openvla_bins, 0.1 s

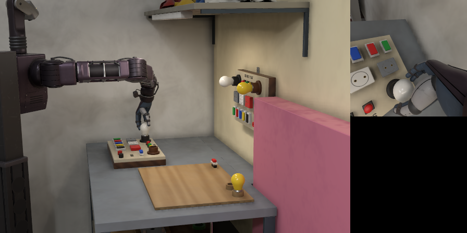R -138 42 2263, 24 96 -13, -54 24 81, 57, tips 12 4 104, 20 74 105, 5 74 105, -8 34 56, -18 33 50. Base. Camera 564, -2 -98 -18

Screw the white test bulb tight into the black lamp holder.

128 128 128 127 89 120 181 128 128 128 128 128 128 128 128 128 128 128 128 128 128 128 128 128 128
